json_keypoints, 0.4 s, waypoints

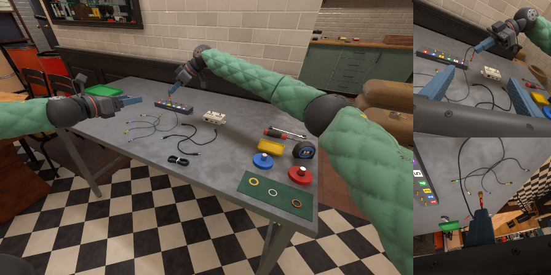R 839 399 173, -17 69 -71, -98 -17 7, 0. L 638 464 208, 92 -36 -14, -33 -92 19, 86. Camera 145 33 465, 78 22 -59, 28 -96 0
{"right": {"points": [858.5, 316.8, 257.7, 848.4, 400.8, 172.0, 828.8, 397.4, 173.3]}, "left": {"points": [527.6, 507.3, 225.1, 620.5, 414.9, 218.3, 655.9, 513.0, 198.0]}}

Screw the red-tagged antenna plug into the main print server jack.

{"right": {"points": [926.8, 265.8, 249.5, 912.3, 348.6, 163.2, 893.0, 343.6, 164.0]}, "left": {"points": [597.9, 491.9, 172.5, 646.4, 373.9, 169.6, 707.4, 431.7, 146.6]}}
